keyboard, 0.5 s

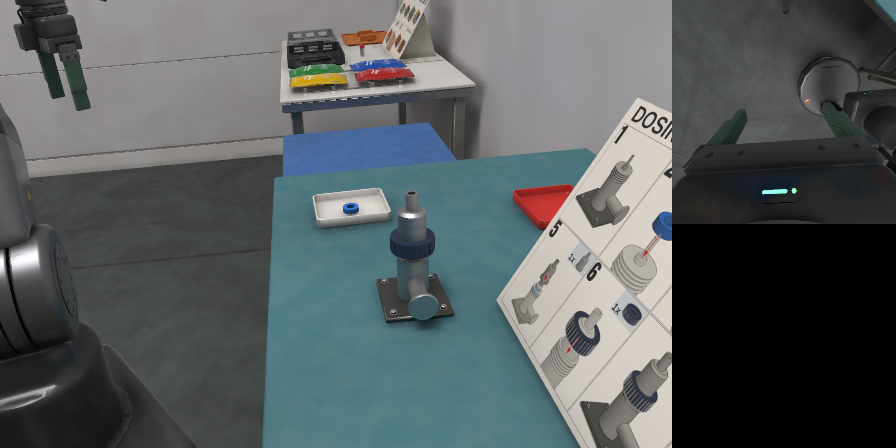R -435 204 907, 0 100 0, 65 0 -76, 110. Camera 461, -3 45 89, 100 7 0

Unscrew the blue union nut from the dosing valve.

> d16 f2 s7 e3 x36
